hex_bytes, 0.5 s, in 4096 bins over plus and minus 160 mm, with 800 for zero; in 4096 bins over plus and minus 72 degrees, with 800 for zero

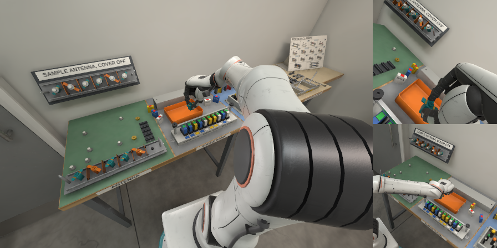R 30 438 593, -13 98 16, -67 -21 71, 3, tips 32 47 177, 30 85 180, 8 57 91, -14 54 84, -30 53 77. Base. Camera 611, 0 71 70, 100 0 0

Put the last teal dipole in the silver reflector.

EB3823804801853670FFF800800800800800800800800800800800800800800800800800800
